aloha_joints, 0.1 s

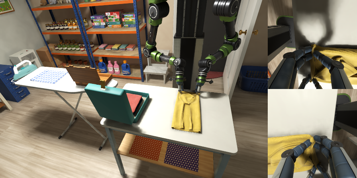R joints -58 -25 120 -32 -69 -115, 264 -9 19, 0 12 -99, -100 0 0, 4, tips 0 -11 146, 12 12 147, -12 9 148. L joints -35 -40 127 -22 -52 -134, 256 121 20, 1 -12 -99, 100 1 1, 2, tips 0 11 145, 12 -10 147, -12 -6 147. Torso joints 666. Base. Camera 1358 75 846, -74 -34 -58, -34 93 -12
[-0.607, -0.699, 2.218, -0.387, -0.900, -2.337, 0.01, 0.000, 0.011, 0.145, 0.012, -0.010, 0.147, -0.012, -0.006, 0.147, -1.014, -0.445, 2.090, -0.557, -1.198, -2.000, 0.03, 0.000, -0.011, 0.146, 0.012, 0.012, 0.147, -0.012, 0.009, 0.148, 0.666, 0.000, 0.000, 0.000]

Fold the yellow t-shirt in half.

[-0.584, -0.691, 2.208, -0.368, -0.894, -2.365, 0.00, 0.000, 0.006, 0.145, 0.012, -0.003, 0.146, -0.012, 0.000, 0.146, -1.001, -0.438, 2.078, -0.551, -1.188, -2.010, 0.00, 0.000, -0.005, 0.146, 0.012, 0.005, 0.147, -0.012, 0.001, 0.147, 0.665, 0.000, 0.000, 0.000]
